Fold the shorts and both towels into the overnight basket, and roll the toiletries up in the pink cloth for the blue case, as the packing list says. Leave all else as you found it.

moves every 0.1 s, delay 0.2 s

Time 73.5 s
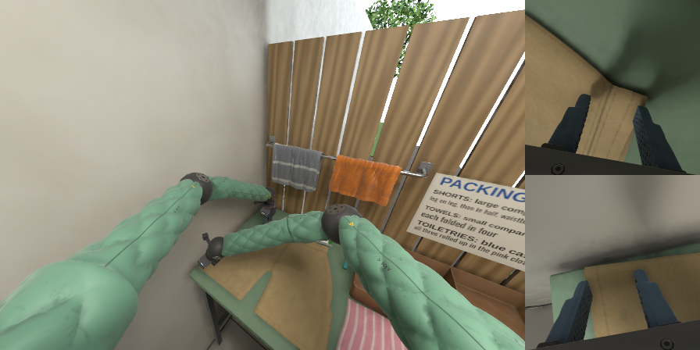C528 R432698398454583532556500583045e562589347 L512698467500600500557500582046e445579378

R501501498 L500501499
R501500498 L501501498
R501501498500500500495 L500500497500500500494
R501501499
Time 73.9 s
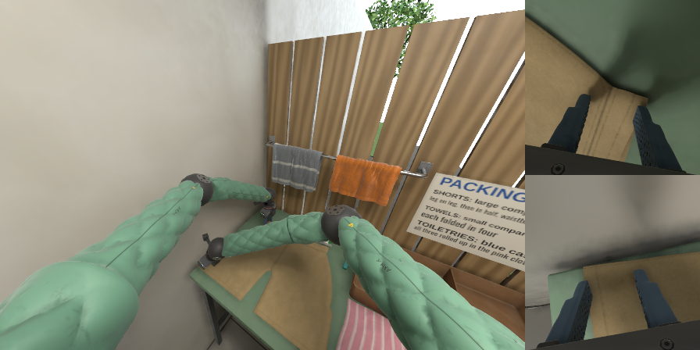C528 R432699398454583532556500583045e562590346 L512700468500600500557500582046e446580378

R502500500500500500489 L499498497500500500488
R502499500 L499498496
R503499500500500500495 L499497496500500500483
R502500500 L499497496
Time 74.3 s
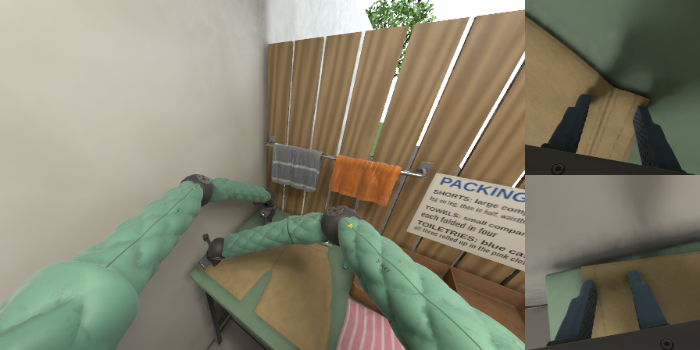C528 R432700398454583532556500583034e562591346 L512701467500600500557500582046e445580378

R502501500500500500495 L499499496500500501495
R502501500 L499500496
R503501500500500500494 L499501496500500500494
R503501500 L499501497
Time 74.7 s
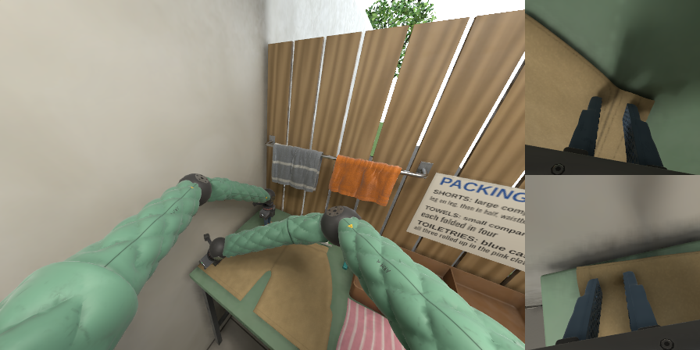C528 R433700399454583532556500583024e562591346 L511701466500600500557500582024e444580378

R502500500500500500495 L499501496500500500495
R502500500 L499500496
R503500500500500500487 L498499496501500500487
R504499502 L498499495
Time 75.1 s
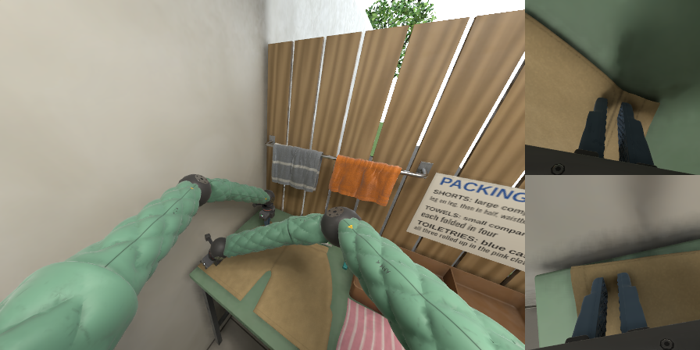C528 R433701400454583532556500583013e562591346 L511702465500600500557500582013e443580378

R504499502 L498498495
R502500500 L499499496
R501501498 L500500497
R501501498 L500501498
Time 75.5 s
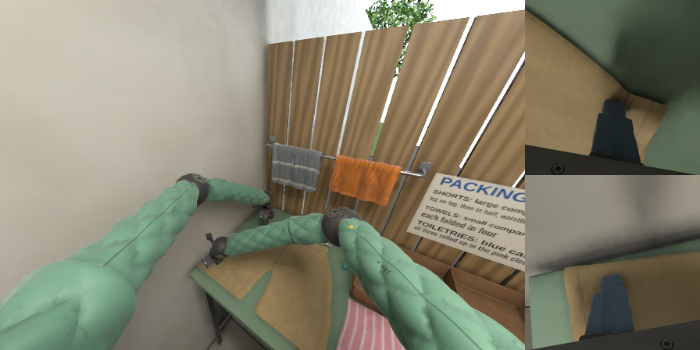C528 R434702402454583531556500583000e563592346 L510703464500600500557500582000e442580378

L500501499
hold
hold
R500498498500500500510 L500497499500500501510
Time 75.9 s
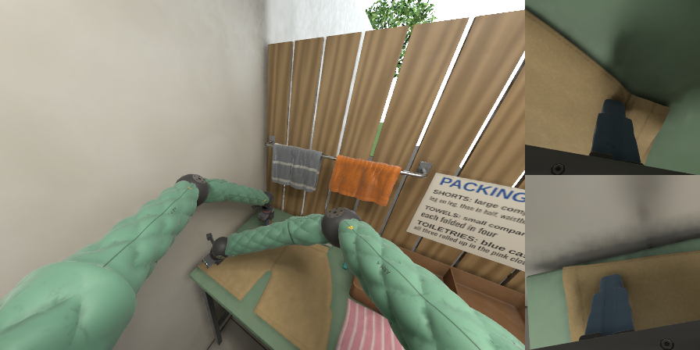C528 R434702402453583531556500583000e563592346 L510704464501600500557499583000e442580378

R500495498500500500508 L500494499500500501508
R500493497 L501492499
R501491497 L500490499500500500510
R500491496501500500504 L501490499
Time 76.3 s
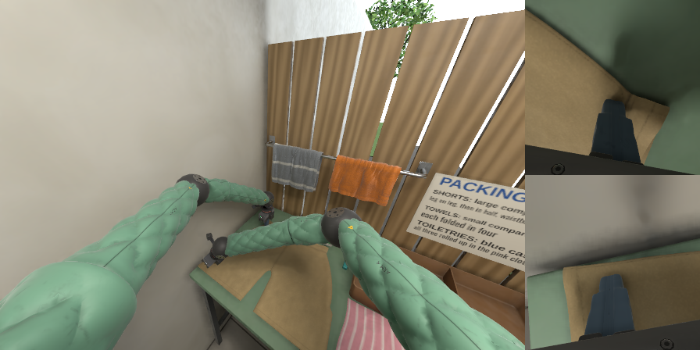C528 R434702402453583531556500583008e563592346 L510703464500600500557500582000e442580378

R500493496501500500520 L501492500500500500519
R499496495 L503494501
R498498494500500499540 L504496503500500501519
R496499492 L505498504
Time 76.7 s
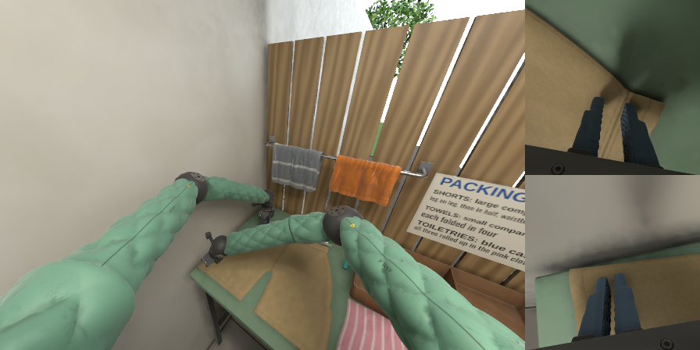C528 R434699401453582532556500583006e564590346 L510700464500600500557500582026e441578378

R496498492500500500528 L505499505500500500505
R497499493 L503499503
R499501496 L502500500
R500503497 L501501499
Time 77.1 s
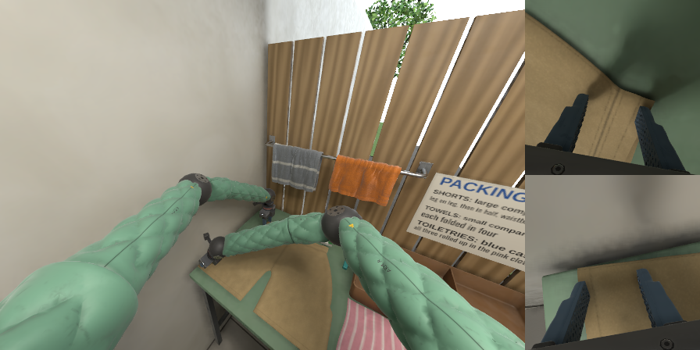C528 R432699399454583532556499583050e563591346 L511700466500600499557501582050e445580378

R501504498 L501503498
R501505498 L500504498
R501504498 L500503499
R501502498e493503499 L500501499
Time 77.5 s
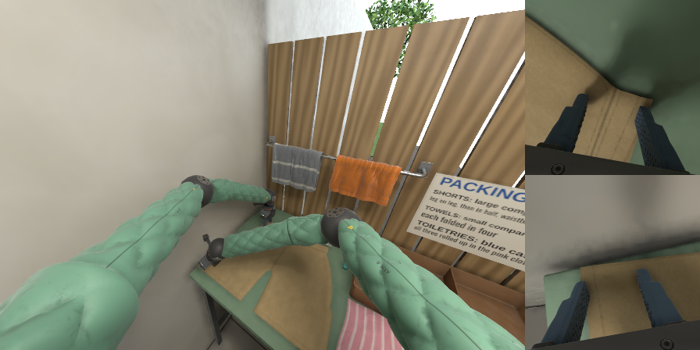C528 R432700398454583532556499583050e562592346 L512702467500600499556501583050e446581378

hold
hold
hold
hold
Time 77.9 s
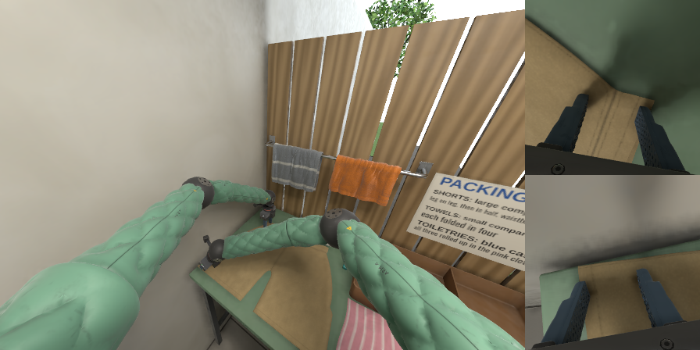C528 R432702398454583532556499583050e561593346 L512703467500600499557501582050e446583378

hold
R501500498 L501500498
R501501498
L500500498
L500501499
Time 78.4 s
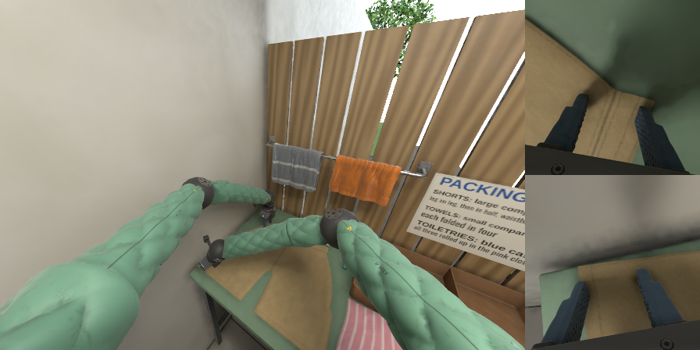C528 R432702399454583532556500583050e561593346 L512703467500600500556500583050e446583378

hold
R501501498 L500501498
hold
hold
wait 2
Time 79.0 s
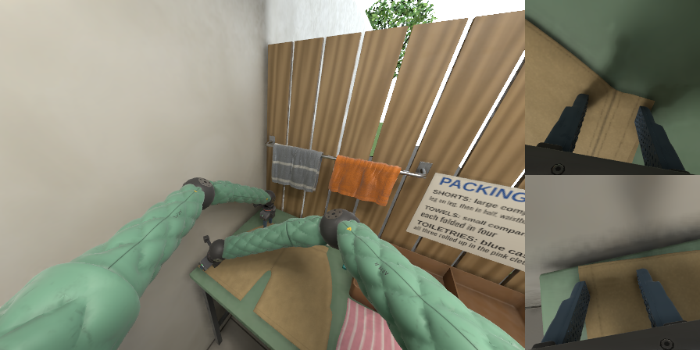C527 R432702399453582532556500583050e561593346 L512703468500600500557500582050e446583378

hold
R502501499500500500493 L500502498500500501494
L499501497
R503501500500500499490 L499501496500500500490
R503501501 L499501495
R502501501500500499492 L498501495499500501493
R503501501 L498501495499500501500
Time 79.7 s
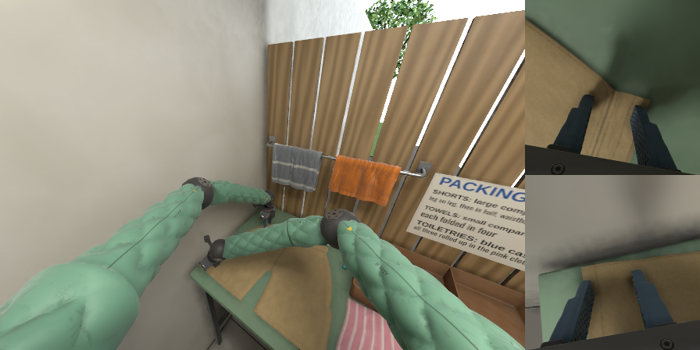C527 R432702399453582532556500583041e562593346 L511703467500600500557500582040e446583378

R503501501500500500495 L499502495500500501494
R503501501 L498501495
R502501501500501499494 L498501495499500500494
R503501501 L498502495
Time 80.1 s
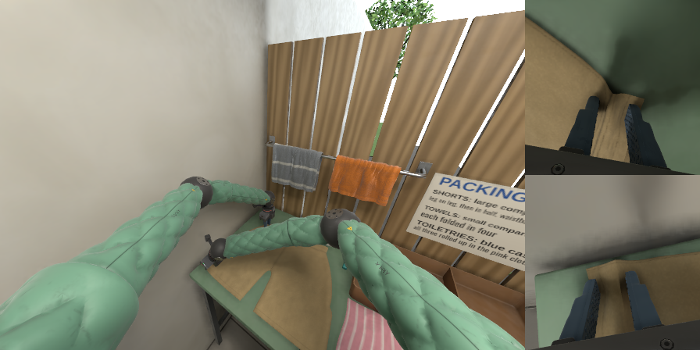C527 R433702400453582531556500583028e562593346 L511703466500600501557500582028e445582378

R502501501500500499495 L499501495499500501495
R503501501 L499501495
R503501501501500500494 L499501495500500501493
R503501501 L498501495
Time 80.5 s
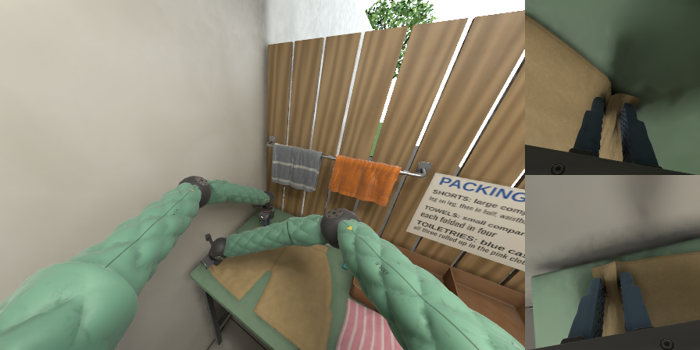C527 R433702401454583531557500582018e562593346 L510703466500600500557500582018e443582378

R502501501500500500494 L498501495500500500494
R503501503500500499494 L497501493499500500494
R503501502500500499495 L497501494499500500495
R503501500500500500495 L498501496500500501495
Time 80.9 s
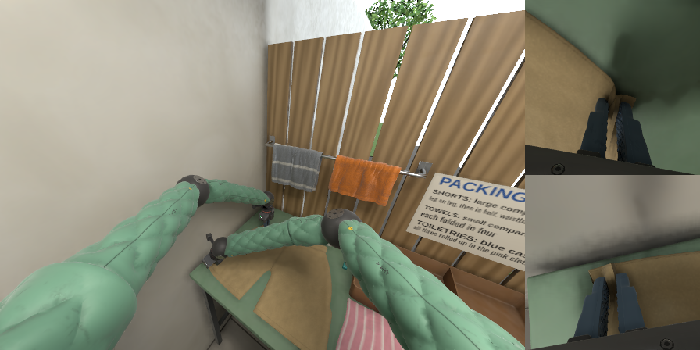C527 R434702402453583532557500582011e562593346 L509703464500600500557500582010e442581378

R502501499500500500495 L500502497500500501495
L500501497
hold
hold
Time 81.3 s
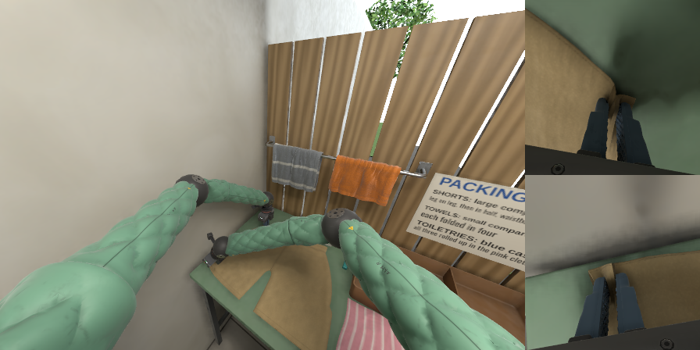C527 R435702403453583532557500582010e563593346 L509703464500600500556500583010e441581378

R502492498501500500500 L500496497501500502500
R503483498 L501490497502500503500
R503476497501500501500 L502484498502500504500
R504473496e505486503 L503480497503500504500
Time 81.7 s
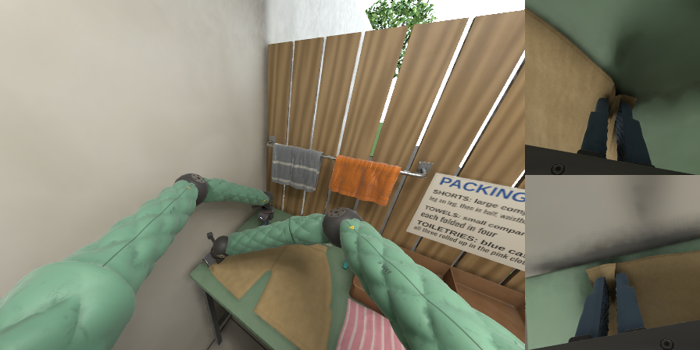C528 R435700403453582532557500582009e564592346 L509703463498600501556500583010e441580378

R506471494501500501500 L504478497503500505500e511499500
R506470494501500502500 L504479496503500505500e509505500
R507471494 L505479496504500505500e508504500
R508471494501500501500 L505479496504500505500e512498501
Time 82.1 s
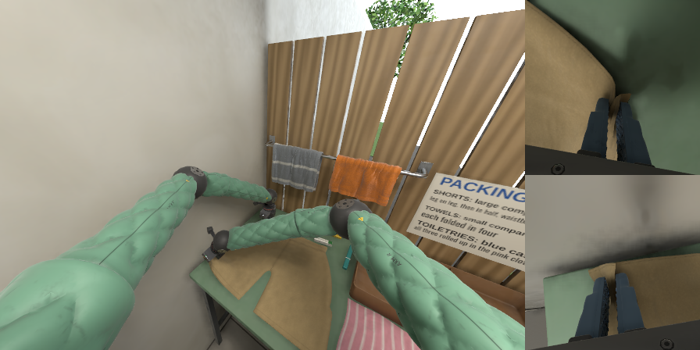C528 R437690401452581534557499582009e568585347 L510696462492600505556501583010e441573379

R509470491501499502500 L506479495504500506500e516495501
R513468490501499502500 L508478494504500506500e513498500
R516468488501500502500 L510477492504500506500e510504500
R518468486501500502500 L511477491504500506500
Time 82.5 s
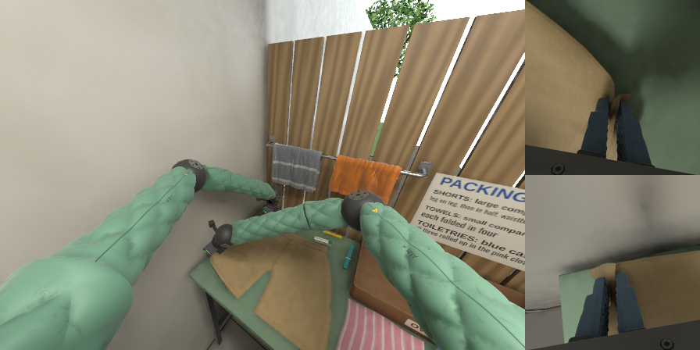C528 R440677399450579535557500582010e576579348 L512687461484598510556500583010e441567379

R519468484501500502500 L513477490504500506500
R522469483502500502500e528488496 L515478489504500507500
R524470482502500502500e529487495 L516479489505500507500
R525473481501500502500e529487494 L516480488505500506500
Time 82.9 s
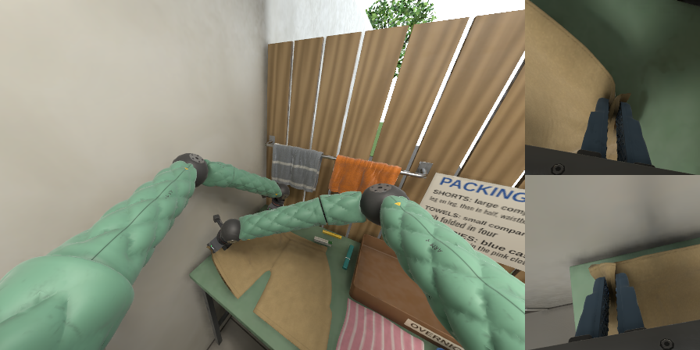C528 R448664394448577536557500582009e588572347 L517679457476596516556500583010e443562380

R527474480501500502500 L516482487504500506500e520504500
R527475479501499502500 L518482487504500506500e517512500
R529476478501499502500 L520484485504500506500
R531479477501500502500 L520485485504500505500
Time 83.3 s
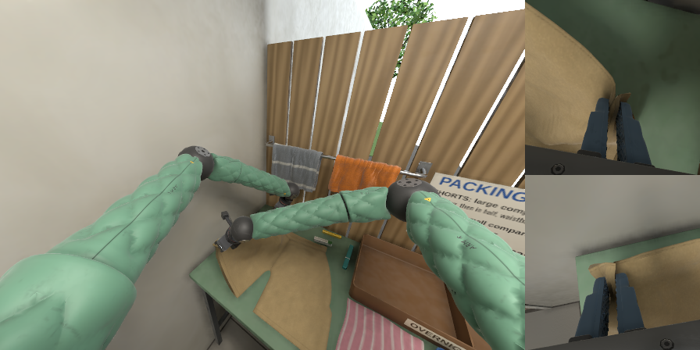C528 R459653387446575538557499582009e602567344 L523671453467592522556500583010e448556380

R533482477501500503500e539497484 L520486485503500505500
R532486476501500503500e535496484 L520488485503500505500
R532488477501500502500 L521490485
R532490477501500501500 L521491485
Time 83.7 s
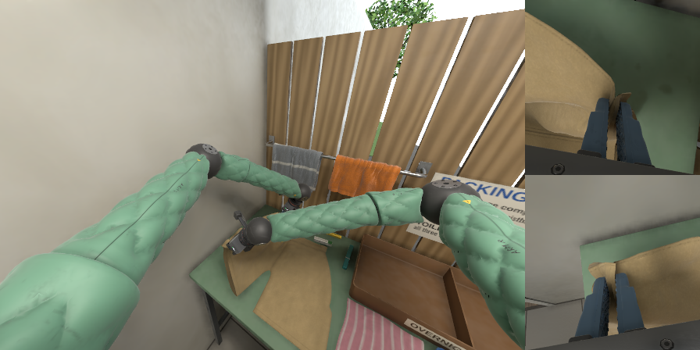C528 R472644378443572540557500582009e618564338 L531665447460588527556500583010e454553380

R532492476501499502500e538501478 L520493485
R531493476502499502500e534500478 L520493485
R530494477501500502500e533502477 L519494485
R530496478501500502500e532502476 L518496486
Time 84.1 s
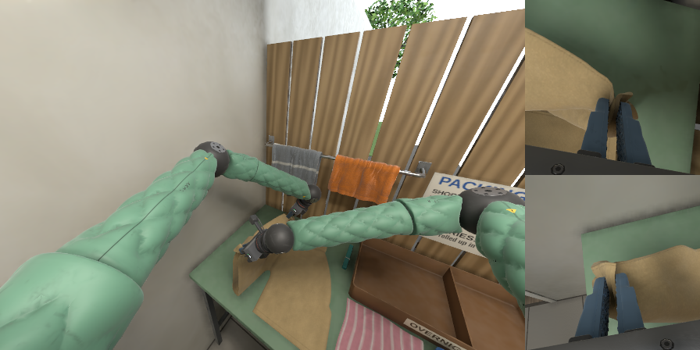C528 R485641368441570541557500582009e634565330 L540663441459587528556500583010e461552379

R529497479 L518496487
R527499479501500501500 L518498486
R525500480501500501500e528506475 L516499487
R523502481501500501500e526504476 L514500488
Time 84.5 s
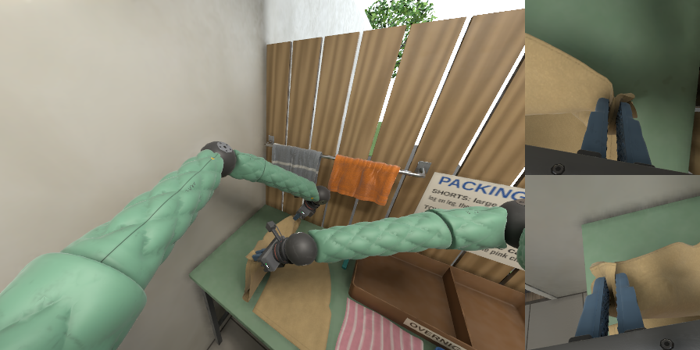C527 R498639360439567542557500582009e648566320 L548661436459587528556500583010e466551378

R522504483501500501500e525503476 L514500489
R521505483501500502500e524504475 L513501490
R519506484e522506476 L512502490
R518506485e519505478 L511502490
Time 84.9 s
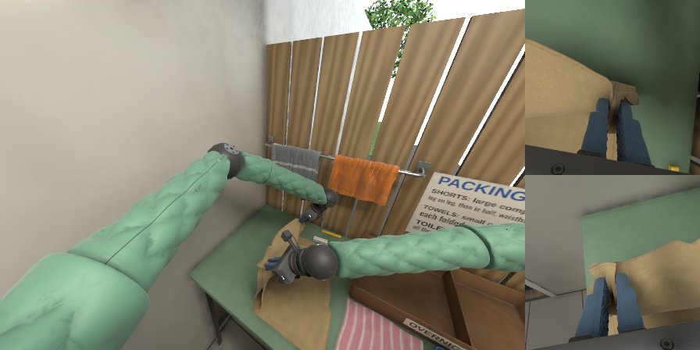C527 R509640352438565543557499582009e659569309 L555662432459587528556500583010e471552378

R516505487500500501500e517504479 L510501491
R513505489501499501500e515509479 L508501493
R508503493 L504500496
R502501497500500500500
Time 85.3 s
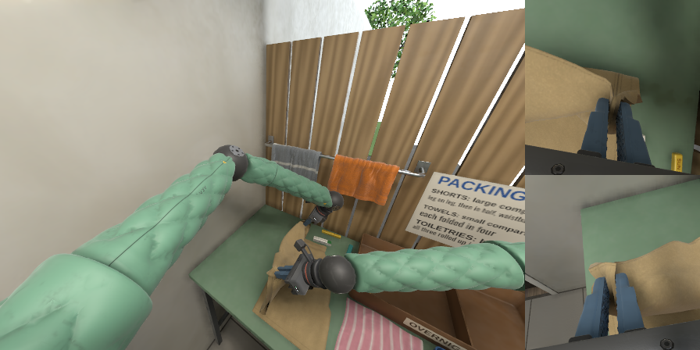C527 R517643347437564544557500582009e668572299 L559663428459587528556500583010e475554377

R498499499 L498499499
L498499499
hold
hold
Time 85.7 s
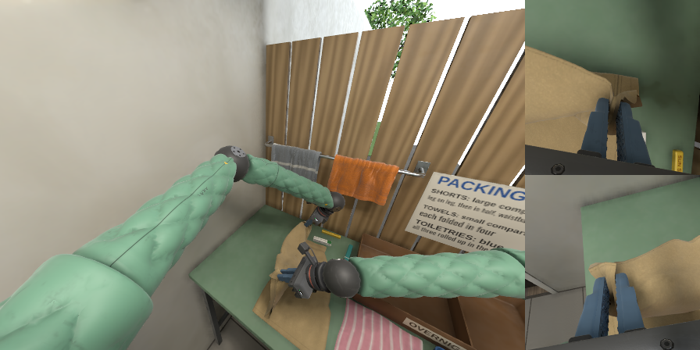C527 R518644346436564544557500582009e670575295 L560664428459587528556500583010e476554377

R498499499
R497499499 L498497499
hold
hold
